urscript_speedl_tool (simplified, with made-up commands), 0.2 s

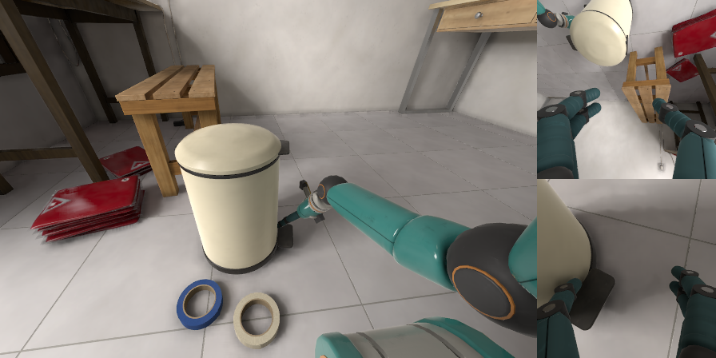R 102 485 482, -22 85 47, 90 -1 44, 124, tips 0 -72 145, 12 69 147, -12 69 147. L -260 -117 321, 13 78 61, -99 8 10, 72, tips 0 45 146, 12 -44 147, -12 -44 147. Camera 560, 0 56 83, 100 0 0

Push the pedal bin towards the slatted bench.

right: speedl(in_tool([-0.013, 0.032, -0.008, 0.00, 0.00, 0.00]), a=5)
right: rq_move(0)
right: set_thumb([0.000, 0.000, 0.000])
right: set_index([0.000, 0.000, 0.000])
right: set_middle([0.000, 0.000, 0.000])
left: speedl(in_tool([0.000, 0.000, 0.000, 0.00, 0.00, 0.00]), a=5)
left: rq_move(108)
left: set_thumb([0.000, 0.000, 0.000])
left: set_index([0.000, 0.000, 0.000])
left: set_middle([0.000, 0.000, 0.000])
